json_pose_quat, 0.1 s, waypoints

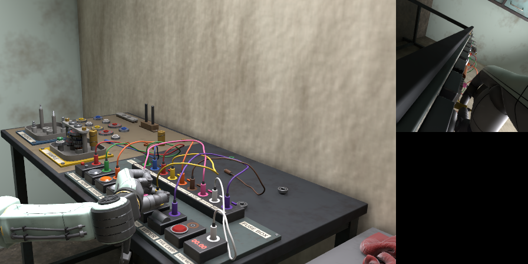R 358 -404 68, 92 -35 -19, 37 92 9, 0, tips 20 43 128, 25 67 131, 8 54 76, -13 52 68. Base. Camera -471 -829 476, 89 36 -27, 38 -93 2
{"arm": {"position": [0.358, -0.404, 0.068], "rotation": [0.631, 0.174, 0.751, -0.090], "gripper": 0.000, "thumb": [0.020, 0.043, 0.128], "index": [0.025, 0.067, 0.131], "middle": [0.008, 0.054, 0.076], "ring": [-0.013, 0.052, 0.068]}, "base": [0.000, 0.000, 0.000]}

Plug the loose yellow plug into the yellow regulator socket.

{"arm": {"position": [0.361, -0.404, 0.073], "rotation": [0.633, 0.180, 0.749, -0.083], "thumb": [0.025, 0.066, 0.114], "index": [0.029, 0.044, 0.115]}, "base": [0.001, 0.000, 0.000]}
